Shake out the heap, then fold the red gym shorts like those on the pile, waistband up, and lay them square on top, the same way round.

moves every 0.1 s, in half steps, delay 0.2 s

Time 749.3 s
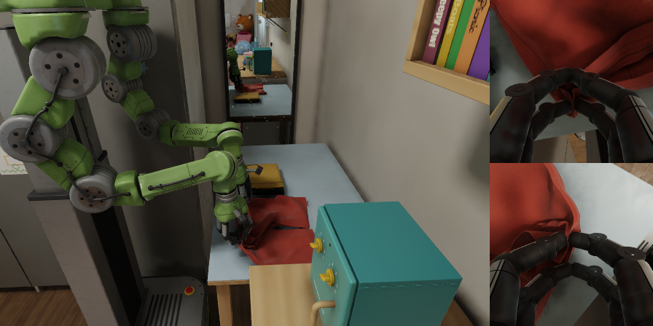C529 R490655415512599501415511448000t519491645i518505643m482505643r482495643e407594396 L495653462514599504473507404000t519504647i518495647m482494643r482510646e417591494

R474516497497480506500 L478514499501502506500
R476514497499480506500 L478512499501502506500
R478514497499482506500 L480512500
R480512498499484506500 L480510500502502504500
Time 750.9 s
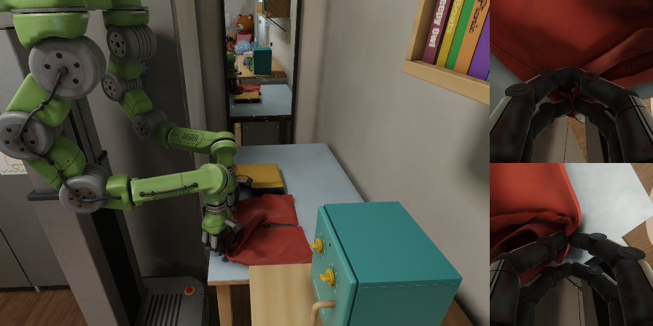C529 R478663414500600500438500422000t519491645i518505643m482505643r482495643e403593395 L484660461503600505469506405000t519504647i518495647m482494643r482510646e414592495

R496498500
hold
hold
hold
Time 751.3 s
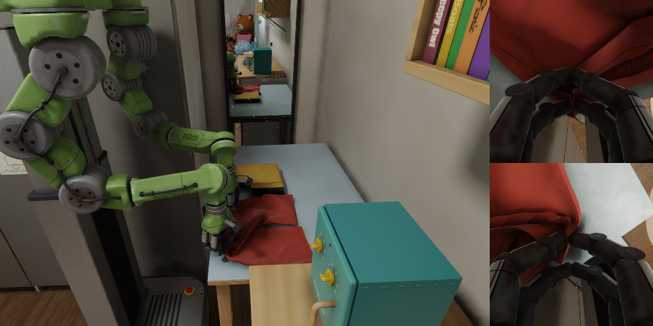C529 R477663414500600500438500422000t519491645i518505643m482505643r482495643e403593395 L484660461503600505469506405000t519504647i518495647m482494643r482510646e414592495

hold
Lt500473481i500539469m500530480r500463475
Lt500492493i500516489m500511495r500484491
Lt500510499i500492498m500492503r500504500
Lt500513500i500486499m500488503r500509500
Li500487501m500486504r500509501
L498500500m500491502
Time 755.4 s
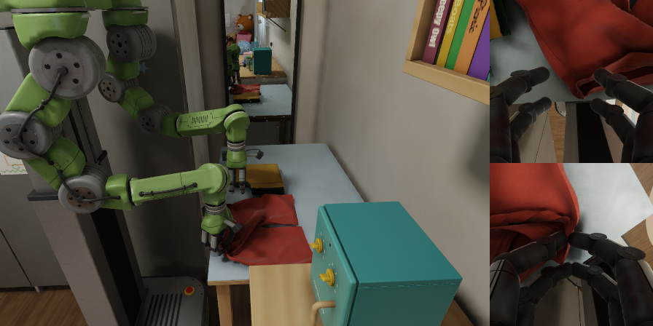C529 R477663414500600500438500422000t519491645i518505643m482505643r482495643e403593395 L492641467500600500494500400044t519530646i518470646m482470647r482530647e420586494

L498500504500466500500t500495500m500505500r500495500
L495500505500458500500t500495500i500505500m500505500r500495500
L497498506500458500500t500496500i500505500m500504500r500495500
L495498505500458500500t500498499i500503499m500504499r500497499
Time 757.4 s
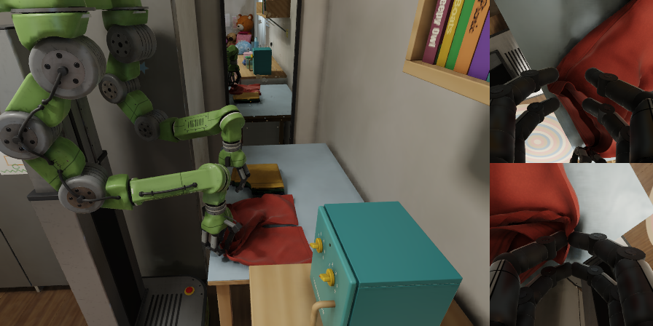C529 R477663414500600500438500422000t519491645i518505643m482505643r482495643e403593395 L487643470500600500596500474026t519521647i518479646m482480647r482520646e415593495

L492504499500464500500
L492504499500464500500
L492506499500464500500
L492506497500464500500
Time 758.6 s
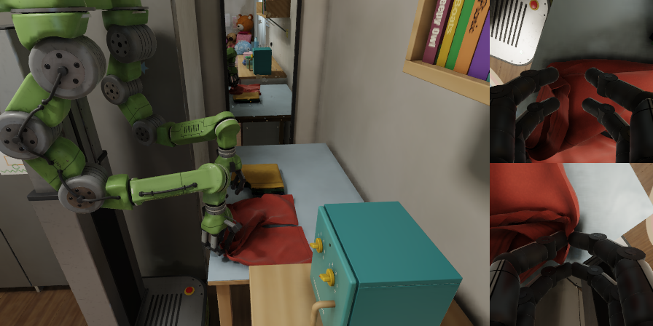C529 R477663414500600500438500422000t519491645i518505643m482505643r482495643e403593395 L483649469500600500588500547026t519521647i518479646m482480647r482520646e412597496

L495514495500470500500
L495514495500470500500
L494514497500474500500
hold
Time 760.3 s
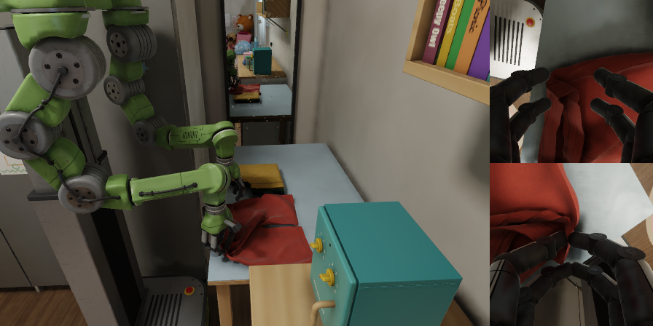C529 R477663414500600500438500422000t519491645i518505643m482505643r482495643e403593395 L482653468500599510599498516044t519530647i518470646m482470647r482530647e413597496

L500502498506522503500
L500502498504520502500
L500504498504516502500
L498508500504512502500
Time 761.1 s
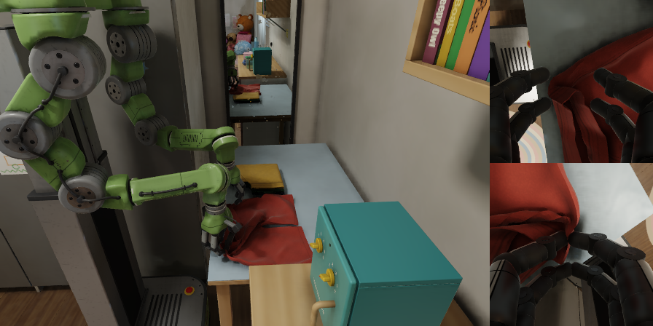C529 R477663414500600500438500422000t519491645i518505643m482505643r482495643e403593395 L482655467500599516600501493044t519530647i518470646m482470647r482530647e415597494

L498522500
L498520500500502498500
L498514500
hold
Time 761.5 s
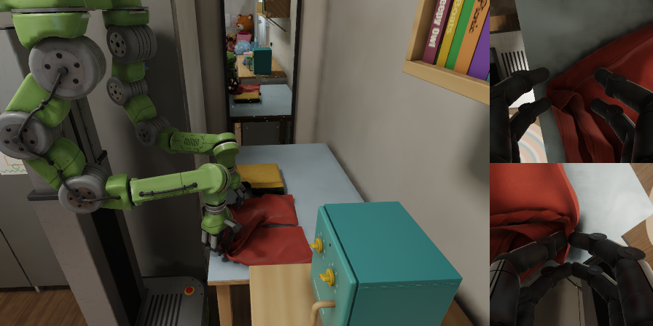C529 R477663414500600500438500422000t519491645i518505643m482505643r482495643e403593395 L482661467500599517599502490044t519530647i518470646m482470647r482530647e416598494

L498500500500500500500
hold
hold
hold
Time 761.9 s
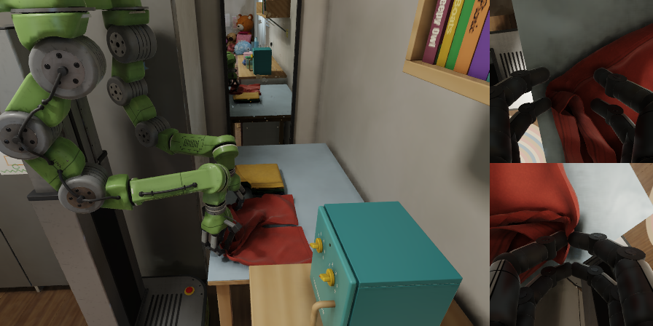C529 R477663414500600500438500422000t519491645i518505643m482505643r482495643e403593395 L482661467500599517599502490044t519530647i518470646m482470647r482530647e415598494

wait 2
L500498502t500499500m500501500
Lt500493498i500509498m500510498r500491498
Lt500498500i500502500m500502500r500498500
Lt500496500i500504500m500505500r500496500
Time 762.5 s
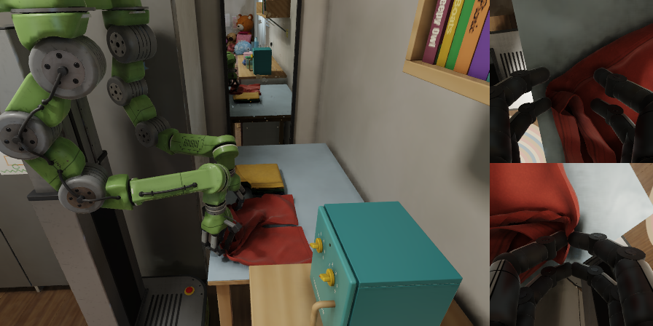C529 R477663414500600500438500422000t519491645i518505643m482505643r482495643e403593395 L482661467500599517599502490043t519529647i518470646m482471647r482530647e416598494

L500498502t500497501i500502501m500503501r500497501
Lt500496500m500504500
Lt500496500i500504500m500505500r500496500
L500500502t500495500i500504500m500505500r500495500
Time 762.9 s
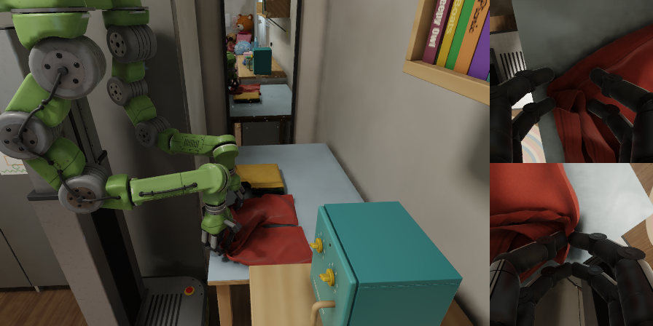C529 R477663414500600500438500422000t519491645i518505643m482505643r482495643e403593395 L483661467500599517599502490032t519524646i518476646m482477647r482524646e416598494

L500500502502502500500i500504500m500505500r500495500
Lt500496500i500504500m500505500r500495500
Lt500496500i500504500r500495500
Li500504500
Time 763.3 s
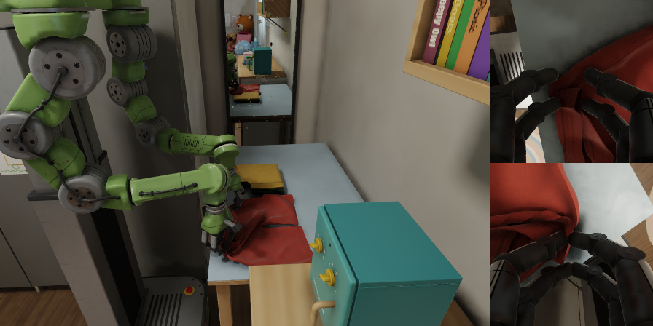C529 R477663414500600500438500422000t519491645i518505643m482505643r482495643e403593395 L483661468500598518599502489023t519519646i518480646m482482647r482519647e416598494

L498498502t500495500i500504500m500505500r500495500
Lt500495500i500504500m500505500r500495500
Lt500495500i500504500m500505500r500495500
Lt500495500i500504500m500506500r500495500
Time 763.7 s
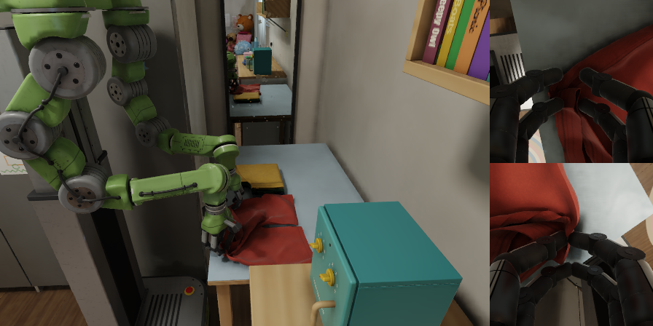C529 R477663414500600500438500422000t519491645i518505643m482505643r482495643e403593395 L483661468500598518599502489013t519513646i518485646m482486647r482514647e416598494

Lt500495500i500504500m500506500r500495500
Lt500495500i500504500m500506499r500494499
Lt500495500i500504500m500506499r500494499
Lt500495500i500504500m500507499r500494499
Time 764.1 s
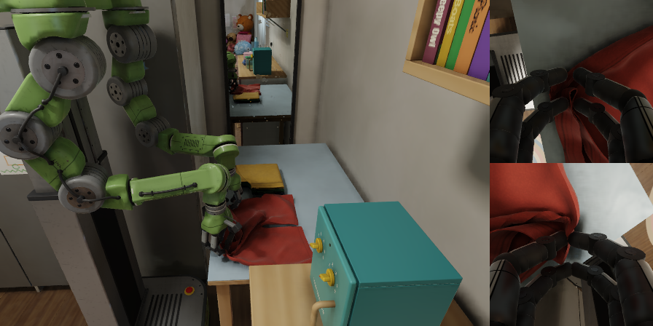C529 R477663414500600500438500422000t519491645i518505643m482505643r482495643e403593395 L483661468500598518599502489002t519507646i518489646m482491647r482509647e416598494

Lt500495500i500505500r500493499
Li500506500m500503499r500497499
Li500507499m500503498
Li500508499
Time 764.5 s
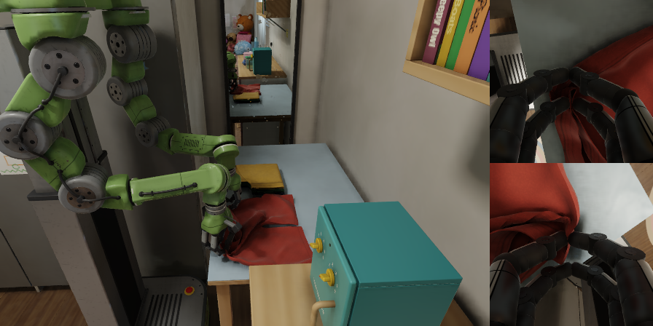C529 R477663414500600500438500422000t519491645i518505643m482505643r482495643e403593395 L483661468500598518599502489000t519503648i518491648m482492649r482509648e416598494

Lt500494497i500508496m500509496r500492496
Lt500483491i500523487m500525487r500476488
Lt500472482i500538473m500539474r500462475
Lt500465473i500547460m500548459r500452461
hold
Lm500548460r500453461
Lt500467475
L498498500
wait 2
L498500500
hold
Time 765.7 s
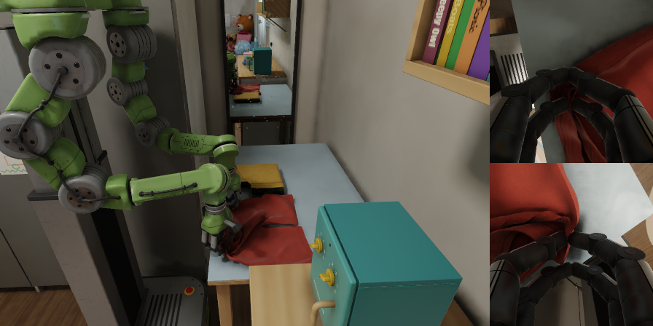C529 R477663414500600500438500422000t519491645i518505643m482505643r482495643e403593395 L483661468500598518599502489000t519501646i518492647m482493647r482508647e416598494

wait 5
R502486500500498500500 L500488504496498500500
R506474501 L501478506492496499500
R510464501500498500500 L503470510490494499500
R510462501 L503470510490492501500
R512458503500496500500 L505464511490492501500
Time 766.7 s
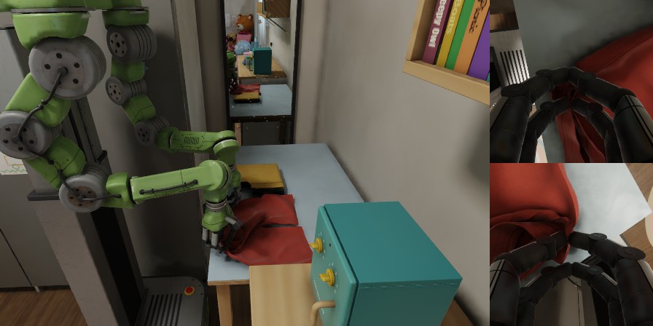C529 R479659414500600500439500421000t519491645i518505643m482505643r482495643e404592395 L483657469500599513600501491000t519501646i518492647m482493647r482508647e414597495

R514456502 L507462511492494499500
R518454502498496500500 L511458509494496499500
R518454500498496500500 L511458507494496499500
R520452502500496500500 L515454506494494499500
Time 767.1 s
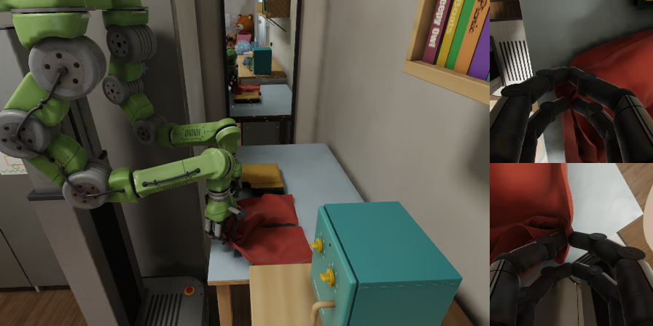C529 R482650414500600500441500420000t519491645i518505643m482505643r482495643e407590396 L485649470500600507600501496000t519501646i518492647m482493647r482508647e414596495

R522452501500496502500 L517452508496494500500
R524450501500494502500 L521450507496496500500
R526448501500494500500 L521452507496496500500
R528450501500494500500 L523450507496496500500
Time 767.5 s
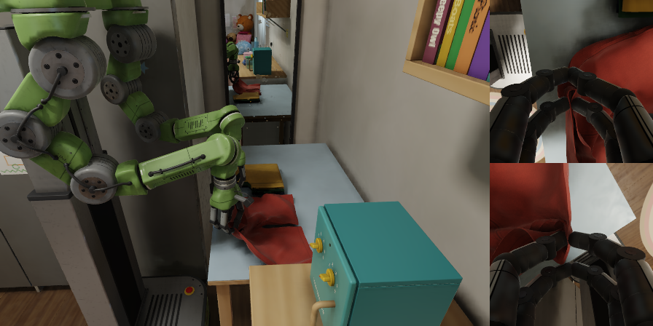C529 R486640415500600500443500418000t519491645i518505643m482505643r482495643e412587397 L488640472500600503600500499000t519501646i518492647m482493647r482508647e417593495

R528450501500494500500 L525450507498496502500
R528452501500494500500 L530450506498498502500
R528454501498494500500 L530452504498498500500
R528458501498494500500 L528456503
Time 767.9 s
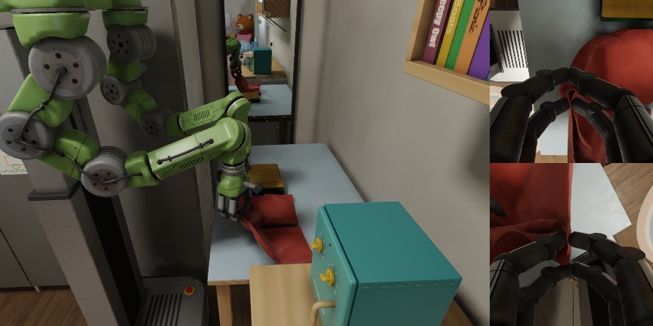C529 R492630415500600500447500415000t519491645i518505643m482505643r482495643e419583399 L494630473499600501600501501000t519501646i518492647m482493647r482508647e423588493

R526460501500494500500 L528458503498498500500
R526462499 L528460503
R524464499500496500500 L528462503
R524468501500496500500e530490506 L526464501
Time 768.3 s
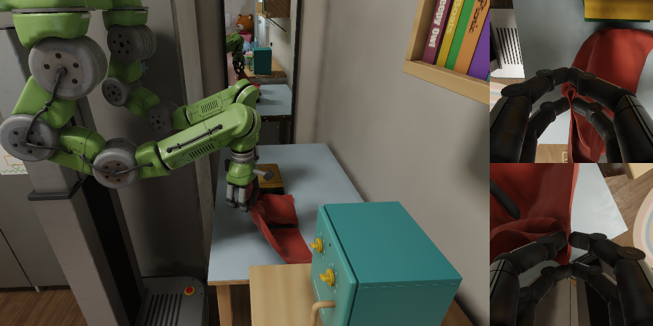C529 R498622415500600500450500413000t519491645i518505643m482505643r482495643e425578400 L500622474499600500600501503000t519501646i518492647m482493647r482507647e430583492

R520474500500496500500 L522470501
R512484499 L512480501
R502492500500498498500
hold
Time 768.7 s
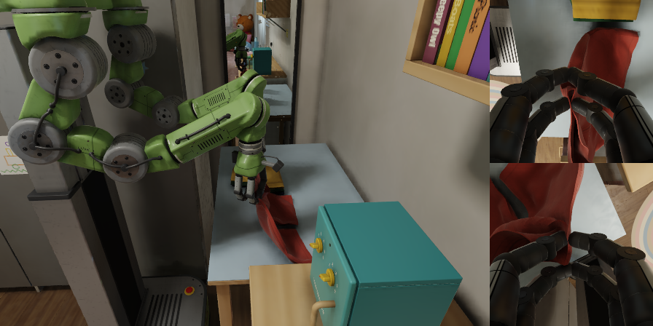C529 R503617415499600500452500412000t519491645i518505643m482505643r482495643e430576401 L505616474499600500600501503000t519501646i518492647m482493647r482507647e435578491

hold
hold
R498500500
hold
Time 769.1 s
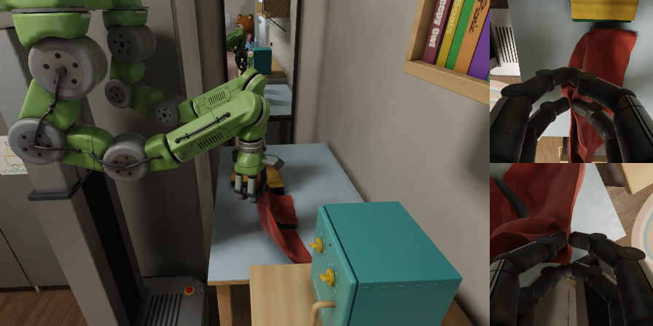C529 R503617415500600500453500412000t519491645i518505643m482505643r482495643e430576401 L505616474499600500600501503000t519501646i518492647m482493647r482507647e434578491

hold
hold
hold
L498498500
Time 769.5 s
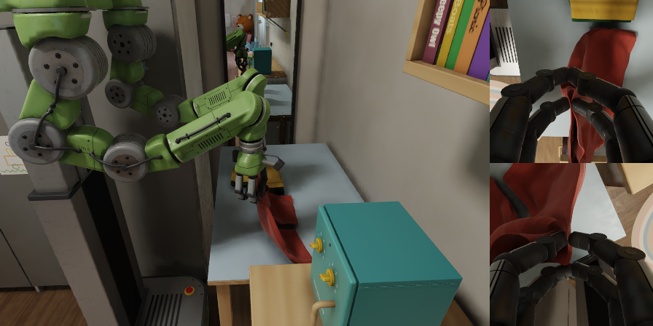C529 R503617415500600500453500412000t519491645i518505643m482505643r482495643e430576401 L505616474499600500600501503000t519501646i518492647m482493647r482507647e434578491

hold
hold
hold
L497498506
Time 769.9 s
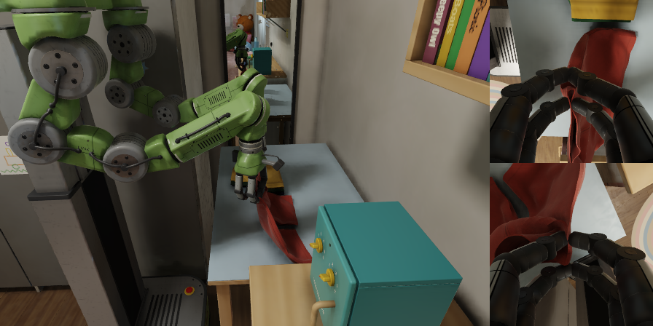C529 R503617415500600500453500412000t519491645i518505643m482505643r482495643e430576401 L505616474499600500600501503000t519501646i518492647m482493647r482507647e435578491

L497498510
L497498510
L499498510
L499500510
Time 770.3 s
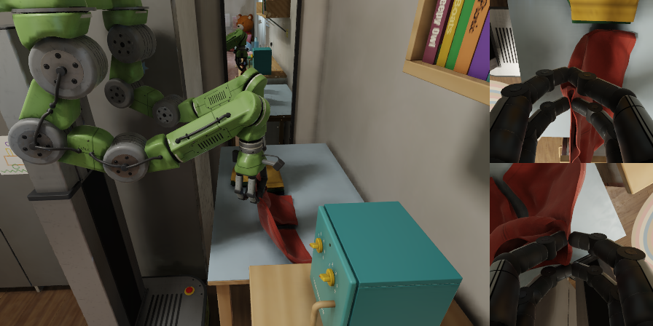C529 R503617415500600500453500412000t519491645i518505643m482505643r482495643e430576401 L505616475499600500600501502000t519501646i518492647m482493647r482507647e434578491

L497500512
L497500510
L497498510
L497498512
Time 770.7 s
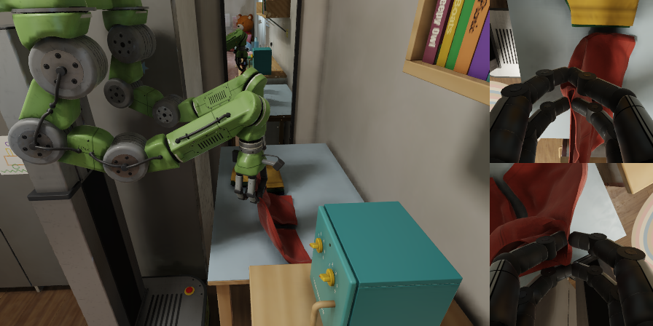C529 R503617415500600500453500412000t519491645i518505643m482505643r482495643e430576401 L505616477499600500600501503000t519501646i518492647m482493647r482507647e434578492

L499498512
L499500512
R498498500 L498498500
hold
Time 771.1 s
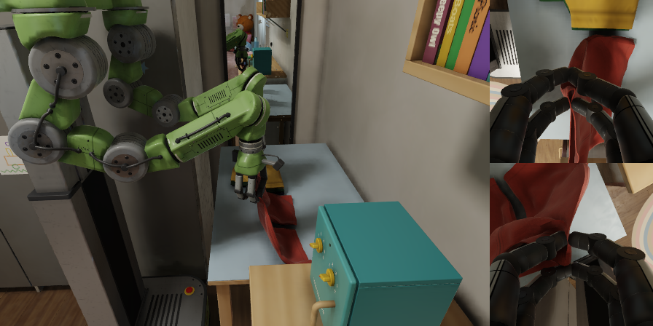C529 R503617415500600501453501412000t519490645i518505643m482505643r482495643e430576401 L505616479499600499600501502000t519501646i518492647m482493647r482507647e434578492

L498498498
hold
hold
hold
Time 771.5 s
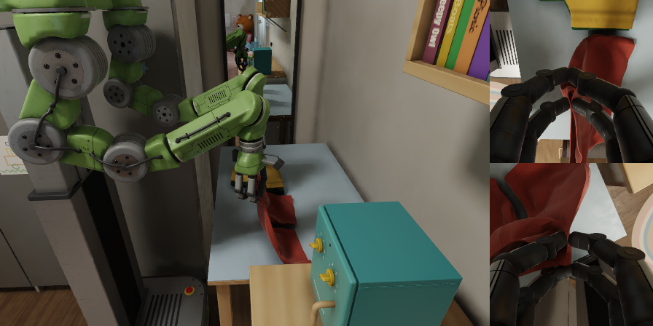C529 R503617415500600500453501412000t519491645i518505643m482505643r482495643e430576401 L505616478499600500600501503000t519501646i518492647m482493647r482507647e434578492

hold
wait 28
R490512497500500500500 L490512501
R482524498 L480524500500498498500
R476534495 L474534499
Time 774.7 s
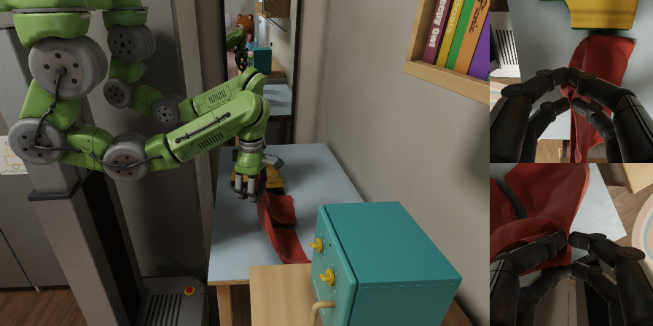C529 R502618415500600501453501412000t519491645i518505643m482505643r482495643e429577401 L505616478499600500600501503000t519501646i518492647m482493647r482507647e433578492

R474536497 L472534499
R472540495498498500500 L470538498
R470542496 L468540498
R470542496500498500500 L466544498
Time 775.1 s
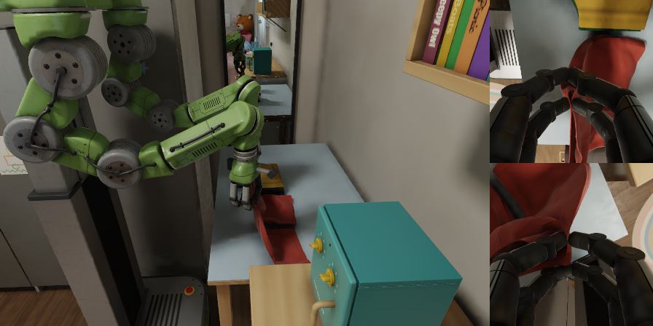C529 R498625415500600500454500411000t519491645i518505643m482505643r482495643e424581400 L500623478500600500600500503000t519501646i518492647m482493647r482507647e427584493

R468544496 L464544498500500498500
R466546494500498500500 L464546500
R463548493 L462546499500500498500e454518511
R462550495498498500500 L460548497500500498500
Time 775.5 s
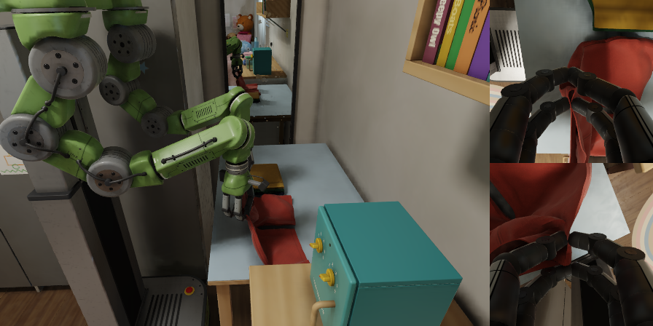C529 R492634414500600501455501411000t519491645i518505643m482505643r482495643e417585399 L493632477501600500600499503000t519501646i518492647m482493647r482508647e420590495

R460550495 L458550497500500496500
R460550495500496500500 L456552499
R458552495500496500500 L454554498500500496500
R456554495 L454554498
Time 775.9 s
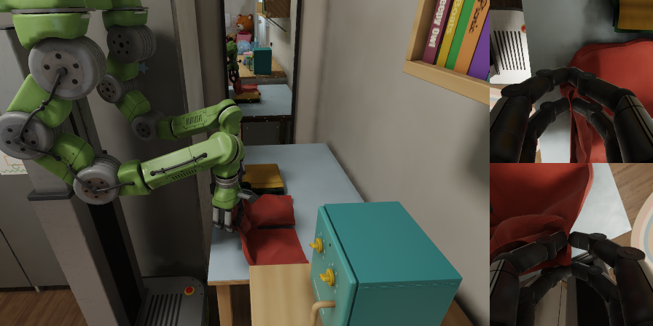C529 R484644414500600500457500410000t519491645i518505643m482505643r482495643e410589397 L485643476503600500600497503000t519501646i518492647m482493647r482508647e410594497

R458552495500496498500 L456552499498500496500
R460546495 L458548499498500496500
R462540495500496500500 L458544499500500496500
R464534496 L462538497500498496500
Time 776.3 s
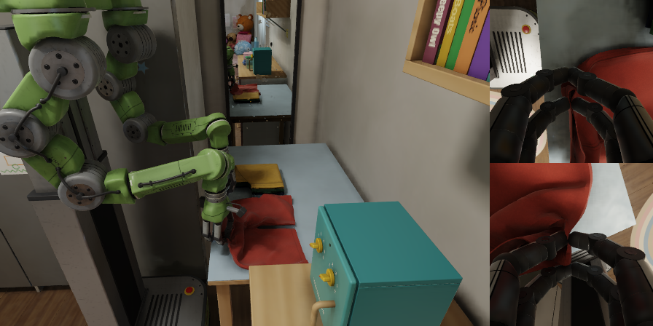C529 R476654413500600500459501409000t519491645i518505643m482505643r482495643e401592395 L477653476506600500600494503000t519501646i518492647m482493647r482508647e401597500

R468530496500496500500 L466530498
R474524497 L468526500498500496500
R476522499 L472522501
R476518499498498500500 L474520501500500498500
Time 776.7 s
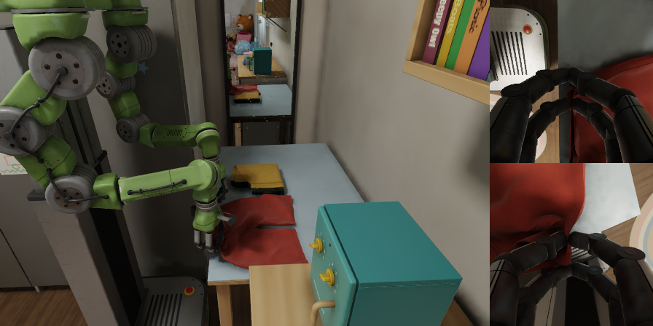C529 R470661412500600501461501408000t519491645i518505643m482505643r482495643e396592393 L469660475508600500600492503000t519501646i518492647m482493647r482508647e394597504

R478516497 L476518499500500498500
R482512498500498500500 L478516499
R484510498500498500500 L482512500500500498500
R486508498500498500500 L484510500500500498500
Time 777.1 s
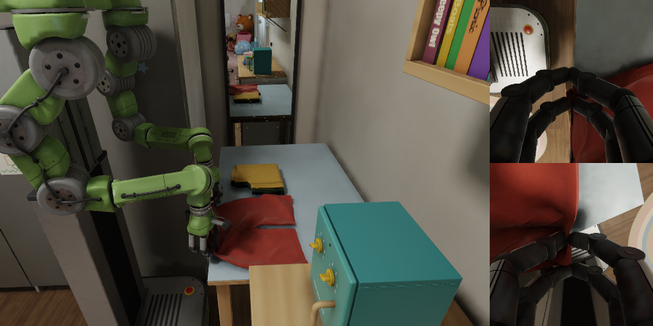C529 R466664412500600500462500407000t519491645i518505643m482505643r482495643e392592392 L465663475510600500599490503000t519501646i518492647m482493647r482508647e389597506

R488506499500498500500 L486506500
L490504501
hold
hold
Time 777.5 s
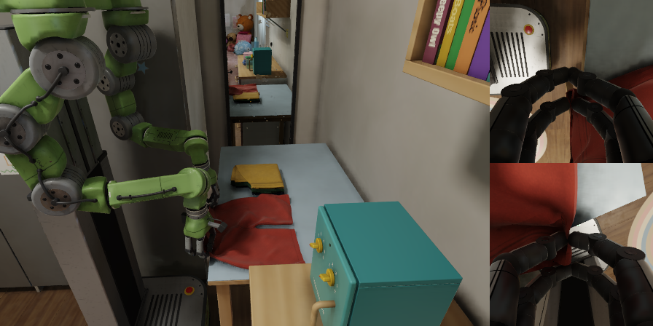C529 R464665412500600500464500407000t519491645i518505643m482505643r482495643e391592391 L463665475511599500599489504000t519501646i518492647m482493647r482508647e387596508

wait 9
Rt500527483i500466476m500468477r500532477
Rt500515492i500482490m500483490r500517490
Rt500499500i500504501m500504501r500496501
Rt499493502i500512504m500512504r500488504
Rt499492502i500514504r500486504
Rr500489503
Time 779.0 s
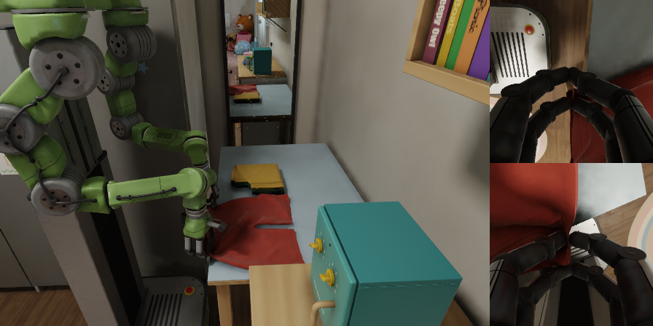C529 R464665412500600500464500407004t519488645i518508644m482509644r482492644e391592391 L463665475511599500599489503000t519501646i518492647m482493647r482508647e387596508

Rt500498501i500504501r500496501
Rt501500500
Rt500497500i500503500m500505500r500497500
hold
hold
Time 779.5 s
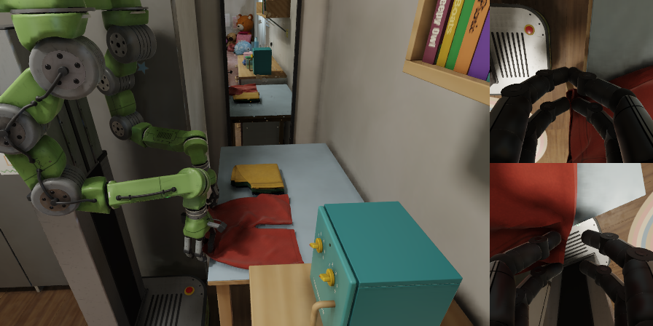C529 R464665412500600500463500407019t519483647i518518647m482517647r482482647e391592391 L463665475511599500599489503000t519501646i518492647m482493647r482508647e387596508

hold
hold
hold
Rt500497500i500503500m500503500r500497500
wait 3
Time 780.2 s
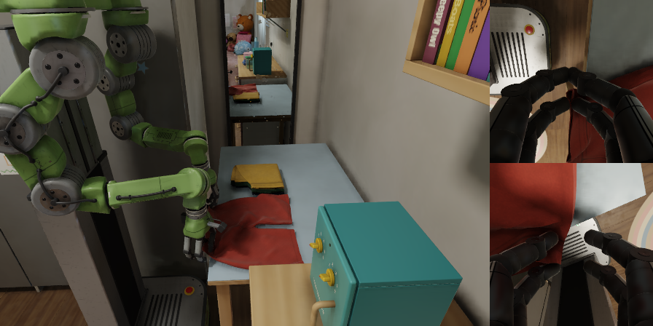C529 R464665412500600500463500407028t518478647i518522647m482522647r482478647e391592391 L463665475511599500599489503000t519501646i518492647m482493647r482508647e387596508

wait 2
R500492500t500497500i500502500m500502500r500497500
R500480498
R500470498
R500466498e498498500
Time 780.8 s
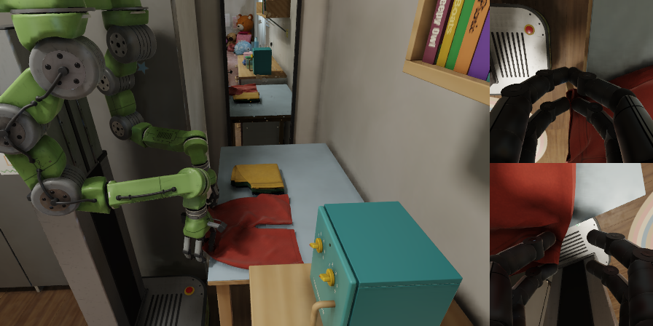C529 R464664412500600500463500407033t518475647i518525647m482525647r482475647e390591391 L463665475511599500599489503000t519501646i518492647m482493647r482508647e387596508

R502466498e500504500 Le500502500
R504466498e502508502 Le500498500
R506468501e506504503
R508470503e510500501
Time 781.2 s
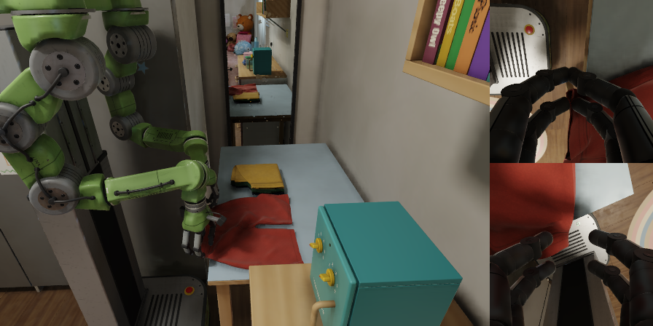C529 R464657411500600500463500407036t518474647i518526647m482526647r482474647e390591391 L463665475511599500599489503000t519501646i518492647m482493647r482508647e387596508

R515470510500500500500e518498502
R526470519500502498500e528502503
R537470531500504496500
R548468540500504496500
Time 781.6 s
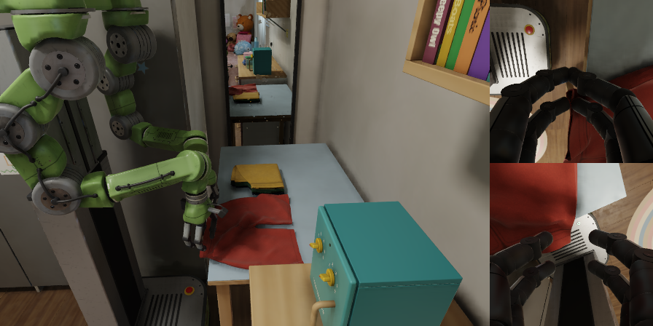C529 R466651413501600500463500407036t518474647i518526647m482526647r482474647e393591392 L463665475511599500599489503000t519501646i518492647m482493647r482508647e387596508

R555468549503504494500
R562470556505506495500
R567472561505506493500
R575472565503506492500
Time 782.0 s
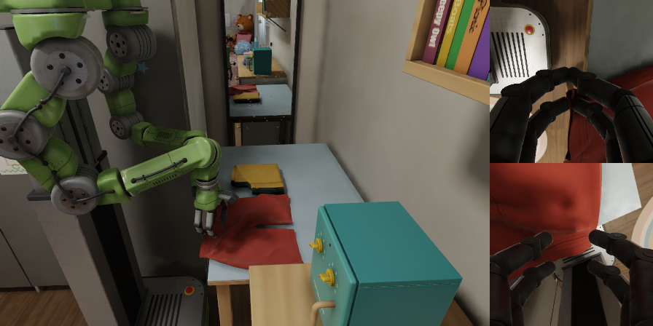C529 R477645422504600501461503408036t518474647i518526647m482526647r482474647e405593394 L463665475511599500599489503000t519501646i518492647m482493647r482508647e387596508

R574476567505506493500
R574480567505508491500
R571486565505508491500
R567490561505506491500
